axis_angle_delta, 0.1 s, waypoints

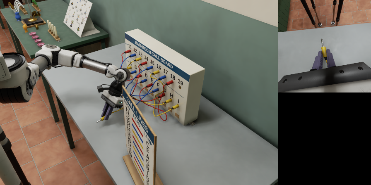R 571 8 49, -54 -6 -84, -13 99 1, 14. Base. Camera 205 -852 885, 44 66 -60, 82 -56 -2

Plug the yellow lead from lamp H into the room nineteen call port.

position: 1.9 -2.5 8.0; rotation: 0.01 -0.01 1.00 14.9; gripper: 0.0
base: 0.0 0.0 0.0
